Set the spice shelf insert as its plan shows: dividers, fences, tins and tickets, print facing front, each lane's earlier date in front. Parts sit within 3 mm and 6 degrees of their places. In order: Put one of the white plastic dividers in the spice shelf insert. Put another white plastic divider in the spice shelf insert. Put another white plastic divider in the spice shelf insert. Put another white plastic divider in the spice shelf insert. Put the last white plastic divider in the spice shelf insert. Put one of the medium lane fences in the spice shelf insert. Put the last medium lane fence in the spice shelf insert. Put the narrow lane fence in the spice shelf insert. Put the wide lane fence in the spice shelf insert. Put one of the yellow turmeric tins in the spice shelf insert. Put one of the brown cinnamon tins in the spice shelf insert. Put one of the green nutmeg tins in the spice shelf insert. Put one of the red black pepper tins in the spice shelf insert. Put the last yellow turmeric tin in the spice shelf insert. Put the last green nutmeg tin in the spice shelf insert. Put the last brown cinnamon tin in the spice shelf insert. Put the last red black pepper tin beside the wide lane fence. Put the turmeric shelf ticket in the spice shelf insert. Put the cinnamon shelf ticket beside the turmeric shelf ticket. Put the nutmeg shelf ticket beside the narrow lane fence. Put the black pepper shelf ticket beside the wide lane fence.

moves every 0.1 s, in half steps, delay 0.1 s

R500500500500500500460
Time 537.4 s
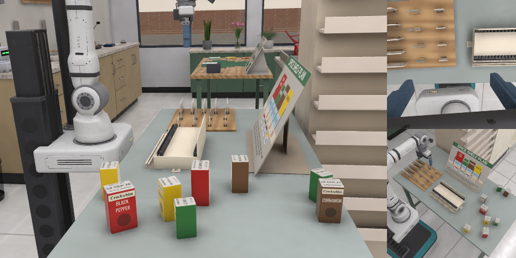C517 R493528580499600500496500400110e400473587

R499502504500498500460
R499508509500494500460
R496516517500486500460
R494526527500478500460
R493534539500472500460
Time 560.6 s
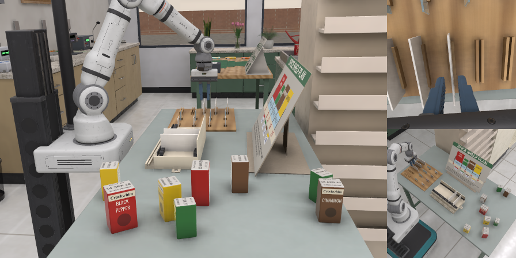C517 R509594642500600499400500507018e440483607

R500526500
R500516500
hold
hold
R500500500500500500482
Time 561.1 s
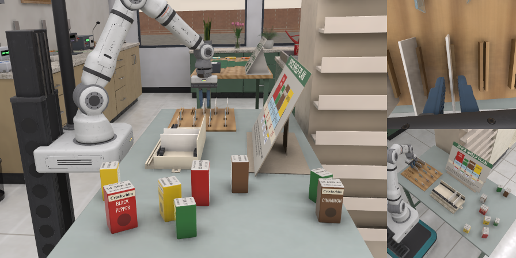C517 R509598642500600499400500507018e442484608

hold
hold
hold
hold
hold
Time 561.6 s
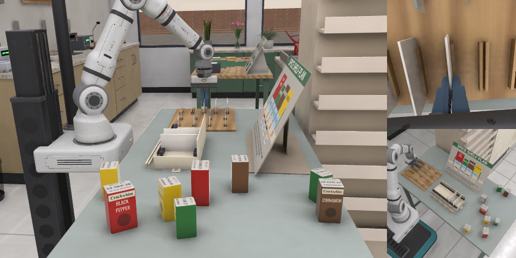C517 R509598642500600499400500507002e442484608

R500498500
R500488500
R501474496
R496460478500492500500
R490454454500482500500
R482460427500474500500
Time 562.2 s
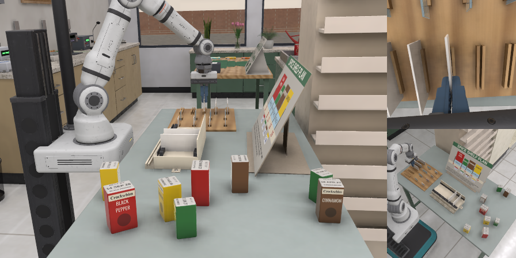C517 R507589635500600499400500498002e437481604

R476468408500466500500
R474474400500462500500
R475476398500462500500
R475478398499462502500
R475478398497462501500
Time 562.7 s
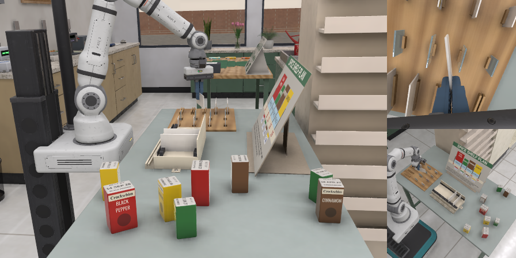C517 R501583611500600501406500467002e424476592

R475476398497462501500
R475476398497462501500
R475478398497462501500
R477478399499462502500
R477478399499462502500
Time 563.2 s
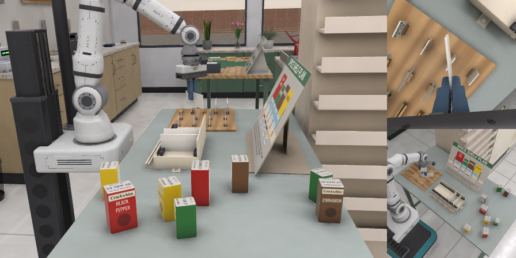C517 R494576581500600501425500434002e413474586

R476476397498462499500
R476476397498460499500
R476478397497460501500
R478482398497462501500
R478486398497462501500
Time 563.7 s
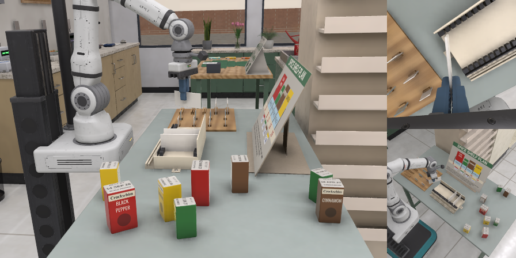C517 R487571553501600501454501411002e408473584

R478492398499462502500
R481504397499462502500
R486518403497464501500
R490532416497470501500
R496550434497478501500
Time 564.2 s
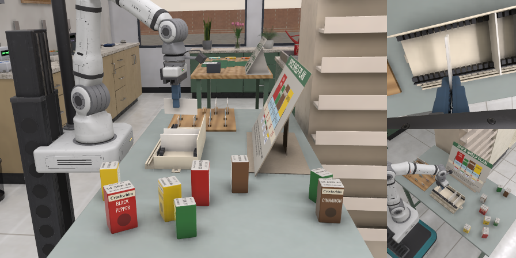C517 R483575529500600501484501401002e414474578

R503560453497484501500
R506552477
R506534492500496500500
R503516499
R500506500
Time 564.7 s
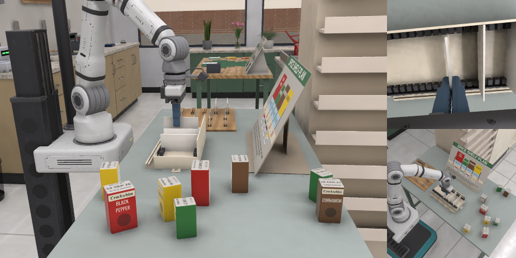C517 R484585524500600500490500401002e421476572

hold
hold
R506502499
R510504500
R512508501
R508512498
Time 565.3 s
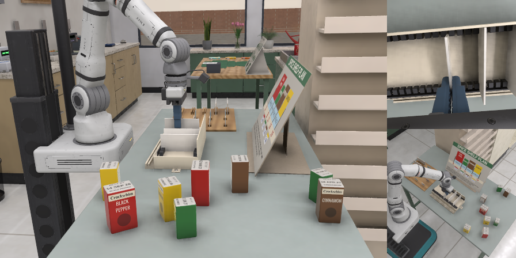C517 R485586524500600500490500401002e422477571

R504514498
R501516498
R500514500
R500514500
hold
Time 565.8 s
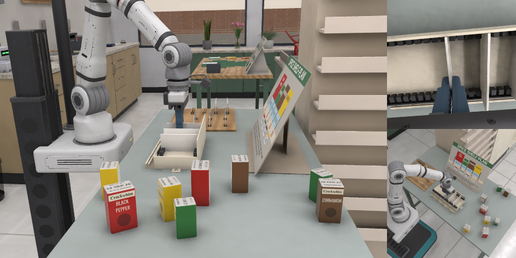C517 R486589524500600500490500401002e425477569

hold
hold
hold
R500502500500500500511
hold
hold
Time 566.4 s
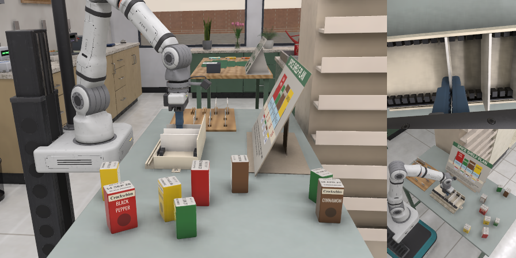C517 R486590524500600500490500401006e425477569

hold
R499494502
R500482500
R502466504500502500500
R502448511500504500500
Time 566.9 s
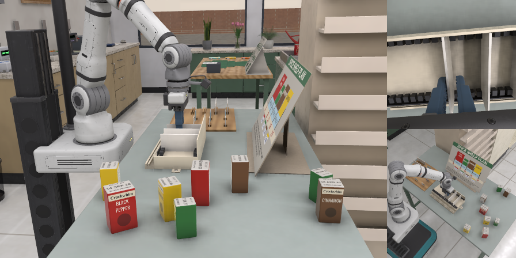C517 R486588524500600500489500401013e423477571

R509448533500514500505
R520470567500526500500
R527492591500534500500
R530500598500536500500
R530504598500536500500
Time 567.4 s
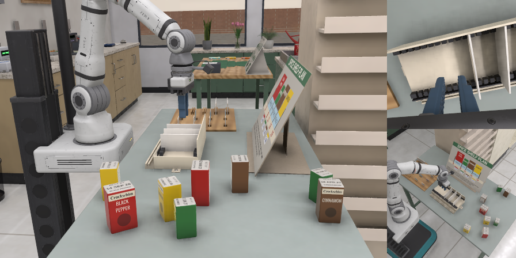C517 R491579542500600499466499406018e418475578

R530506598503536499500
R530506598503538499500
R528504597501538498500
R530504598501536498500
R530506598503536499500
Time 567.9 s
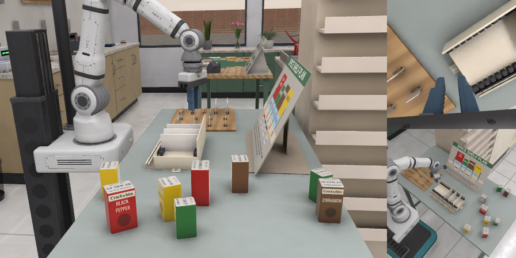C517 R499581569500600499436499423018e420475583

R530506598502538501500
R530506598502538501500
R530504598501536498500
R530504598501536498500
R530506598503536499500
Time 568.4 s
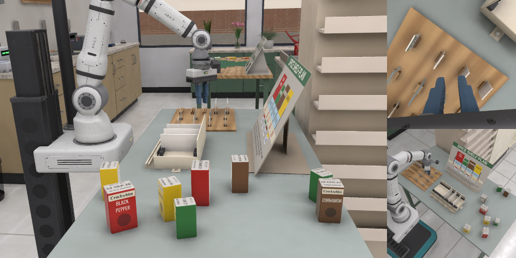C517 R506582592500600499416499446018e427476589

R530506598503536499500
R530506598501538498500
R530506598500538500500
R530506598502536501500
R530506598503536499500
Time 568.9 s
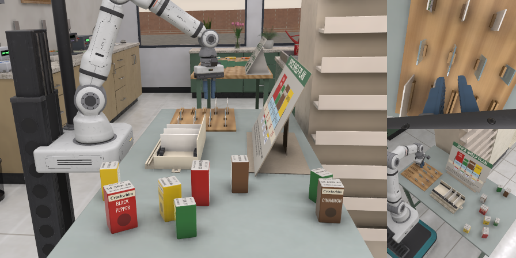C517 R515583621499600499402499482018e437480598

R527506591501534498500
R524510582501530498500
R519514561501524498500
R511516537500514500500
R506512516502506501500
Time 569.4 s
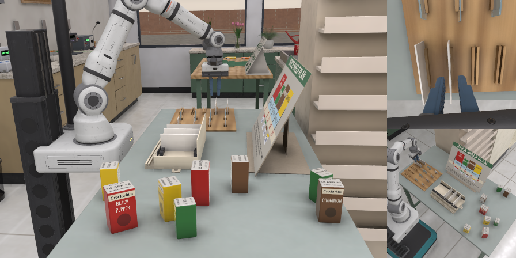C517 R521586639500600499400500506018e445486607

R503506507
hold
hold
hold
R498504499
R498512499
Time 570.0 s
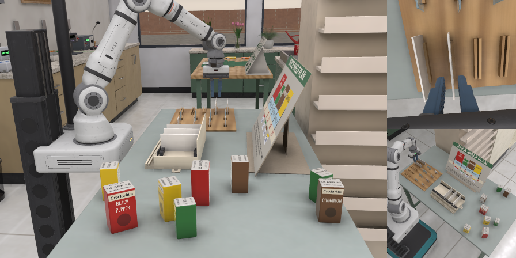C517 R521588641499600500400499507018e446486607

R499522497
R499532497
R500536500
R499534502
R500526500
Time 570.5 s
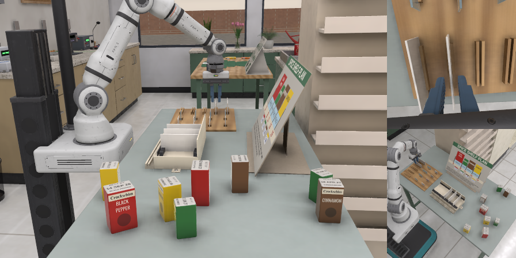C517 R521595641499600500400499507018e449488609

R500516500
hold
hold
R500498500498502499482
hold
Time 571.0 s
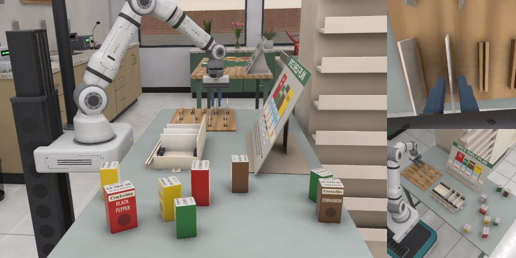C517 R521598641500600499400500508018e450489609

R500500500500500500500
hold
hold
hold
R500498500
R500488500
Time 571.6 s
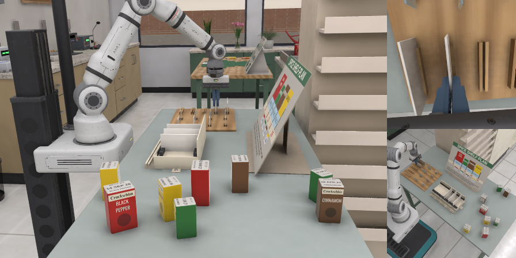C517 R521598641500600499400500508002e450489609

R499474497
R493454485501494498500
R488440468500486500500
R477442441500476500500
R470456419500466500500
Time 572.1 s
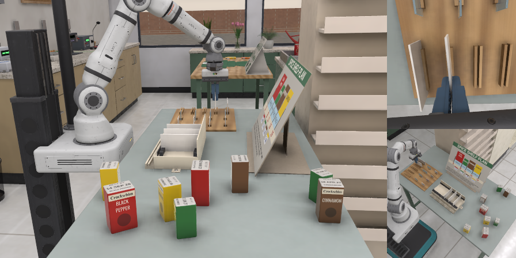C517 R519587636500600499400500500002e442483603

R464468407500462500500
R464474407499462502500
R464480407499462502500
R465482406497462501500
R465480406497462501500
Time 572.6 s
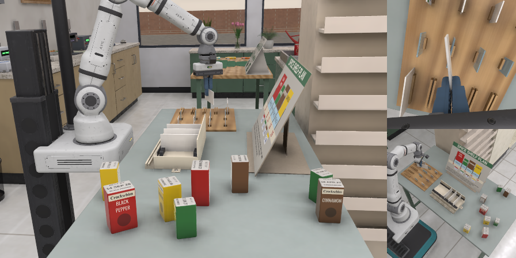C517 R509579609500600500407500462002e428477592

R467480407499462502500
R467482407500462500500
R465482406498462499500
R465480406497462501500
R467480407497460501500
